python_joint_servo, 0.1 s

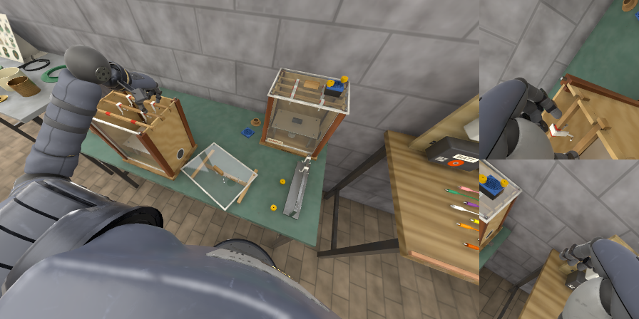R joints -7 125 28 102 111 -65 29, 496 -355 1274, 0 0 -100, 100 0 0, 96, tips 15 -12 123, 21 106 124, 4 106 125, -13 107 122, -28 104 102. L joints 1 60 26 121 52 -91 -1, 446 484 1057, 5 30 -95, -99 12 -2, 29, tips 15 -16 125, 15 -77 125, 6 -44 73, -10 -40 66, -21 -39 59. Torso joints 720. Base. Head 21 56. Camera 116 25 1418, 52 20 -83, 36 -93 0
right.servo_j([-0.121, 2.178, 0.483, 1.789, 1.940, -1.137, 0.502])
right.gripper.move(0.096)
right.move_thumb(0.015, -0.012, 0.123)
right.move_index(0.021, 0.106, 0.124)
right.move_middle(0.004, 0.106, 0.125)
right.move_ring(-0.013, 0.107, 0.122)
right.move_little(-0.028, 0.104, 0.102)
left.servo_j([0.022, 1.043, 0.461, 2.118, 0.914, -1.590, -0.025])
left.gripper.move(0.029)
left.move_thumb(0.015, -0.016, 0.125)
left.move_index(0.015, -0.077, 0.125)
left.move_middle(0.006, -0.044, 0.073)
left.move_ring(-0.010, -0.040, 0.066)
left.move_little(-0.021, -0.039, 0.059)
torso.move(0.720)
base.move(0.000, 0.000, 0.000)
head.move(0.365, 0.985)

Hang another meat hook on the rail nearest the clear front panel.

left.servo_j([0.123, 1.064, 0.299, 2.178, 0.948, -1.577, 0.046])
left.move_middle(0.006, -0.043, 0.075)
left.move_little(-0.021, -0.039, 0.060)
head.move(0.363, 0.984)
